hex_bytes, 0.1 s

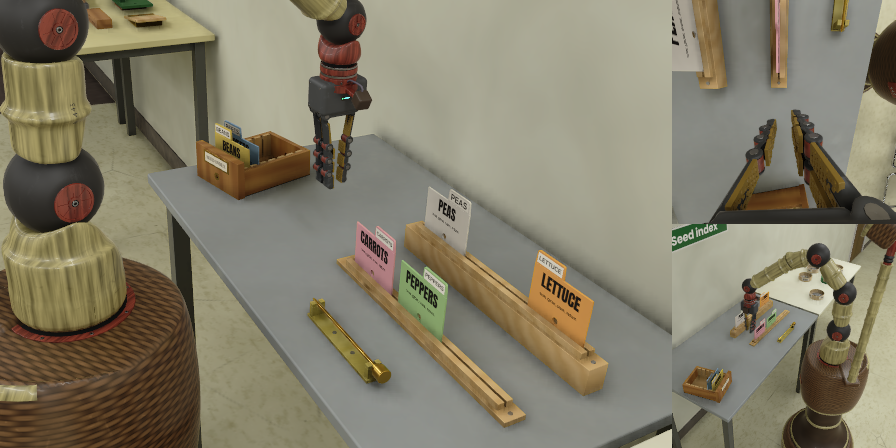R 18 605 1306, -1 100 1, -85 -1 -53, 22. Base. Camera 775, 2 48 88, 100 -4 0

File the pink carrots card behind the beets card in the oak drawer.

93A7FF8007FF7FC808D55800800800
